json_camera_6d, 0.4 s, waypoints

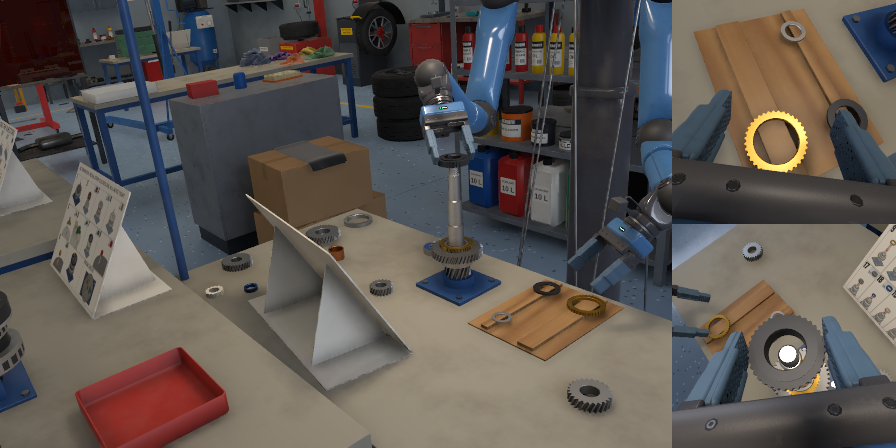R 251 -149 1311, 14 87 -47, -99 14 -4, 67. L 507 100 1232, -69 69 21, -9 -37 93, 90. Base. Camera 695, -11 -92 -37
{"right": {"position": [0.251, -0.149, 1.311], "rotation": [-0.032, -0.469, -0.883, -0.990, 0.136, -0.037], "gripper": 0.067}, "left": {"position": [0.507, 0.100, 1.232], "rotation": [-0.718, -0.621, -0.315, -0.088, -0.368, 0.926], "gripper": 0.090}, "base": [0.000, 0.000, 0.000]}

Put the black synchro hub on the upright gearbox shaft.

{"right": {"position": [0.265, -0.030, 1.359], "rotation": [-0.033, -0.470, -0.882, -0.990, 0.136, -0.036], "gripper": 0.055}, "left": {"position": [0.507, 0.100, 1.232], "rotation": [-0.718, -0.621, -0.315, -0.088, -0.367, 0.926], "gripper": 0.090}, "base": [0.000, 0.000, 0.000]}
